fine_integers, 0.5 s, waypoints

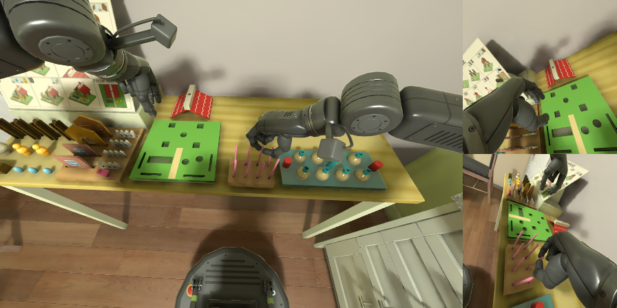R 408 -65 900, -2 18 -98, 53 83 15, 0, tips 18 37 107, 19 55 108, 6 44 74, -10 40 66, -22 39 60. L 479 196 983, 0 0 -100, -98 -21 0, 32, tips 15 -23 124, 24 -70 125, 7 -70 125, -10 -40 66, -21 -39 59. Base. Camera 165 2 1237, 57 2 -82, 2 -100 0
40820,-6519,90037,-8443,-29411,-2660,0,1770,3738,10659,1891,5534,10816,612,4369,7432,-997,4016,6633,-2175,3899,5989,47922,19575,98324,24432,-19718,1,3155,1496,-2345,12421,2388,-7003,12539,659,-6997,12536,-1019,-4019,6576,-2116,-3921,5939,0,0,0

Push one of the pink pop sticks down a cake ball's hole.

40863,-6509,90063,-8444,-29415,-2665,0,1762,3710,10471,1887,5209,10641,619,4370,7028,-997,4016,6333,-2061,3898,5657,47932,19584,98321,24430,-19713,5,3170,1482,-2353,12420,2388,-7050,12539,654,-7022,12539,-1030,-4085,6505,-2112,-3939,5925,12,21,-2
